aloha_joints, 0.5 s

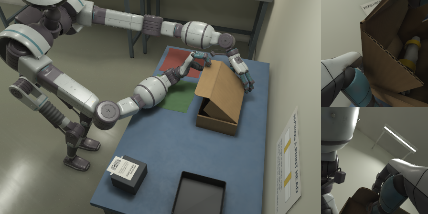R joints 93 12 -81 80 -73 -75 107, 922 124 1075, 99 -3 10, -10 1 99, 2, tips 21 24 154, 29 45 132, 8 47 130. L joints 106 21 -58 35 96 -49 -49, 1089 174 916, 26 -17 -95, -67 68 -30, 105, tips 21 5 154, 30 -121 154, 6 -121 154. Torso joints 385. Base. Camera 998 -1006 1939, -20 65 -74, 96 29 0
[1.851, 0.359, -1.017, 0.617, 1.669, -0.852, -0.857, 0.88, 0.021, 0.005, 0.154, 0.030, -0.121, 0.154, 0.006, -0.121, 0.154, 1.625, 0.215, -1.412, 1.394, -1.270, -1.316, 1.866, 0.02, 0.021, 0.024, 0.154, 0.029, 0.045, 0.132, 0.008, 0.047, 0.130, 0.385, 0.000, 0.000, 0.000]

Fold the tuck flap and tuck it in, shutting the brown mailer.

[1.851, 0.359, -1.014, 0.614, 1.673, -0.854, -0.866, 0.87, 0.021, 0.005, 0.154, 0.030, -0.118, 0.155, 0.006, -0.121, 0.154, 1.618, 0.213, -1.406, 1.384, -1.248, -1.299, 1.865, 0.00, 0.022, 0.041, 0.153, 0.029, 0.043, 0.131, 0.007, 0.048, 0.130, 0.385, 0.000, 0.000, 0.000]
